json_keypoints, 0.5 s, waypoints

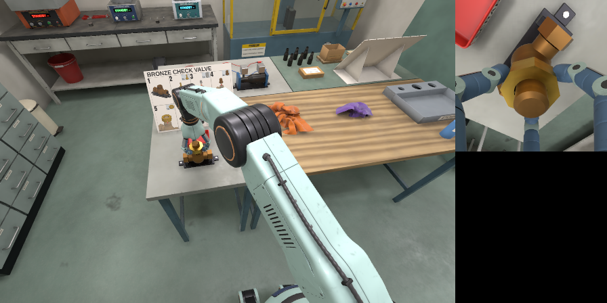R 599 278 902, 0 0 -100, -98 -21 1, 51, tips 0 -34 146, 29 17 146, -28 17 146. Camera 47 202 1534, 63 -7 -77, -11 -99 0
{"arm": {"points": [600.0, 278.6, 1022.3, 634.0, 285.4, 902.1, 565.0, 270.7, 902.5], "thumb": [0.0, -33.5, 145.8], "index": [28.6, 17.1, 146.1], "middle": [-28.3, 17.0, 145.7]}}

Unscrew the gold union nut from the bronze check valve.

{"arm": {"points": [599.8, 278.7, 1022.0, 640.8, 286.3, 901.7, 557.5, 269.9, 902.3], "thumb": [0.0, -41.6, 146.0], "index": [35.7, 20.7, 146.7], "middle": [-35.3, 21.1, 146.3]}}
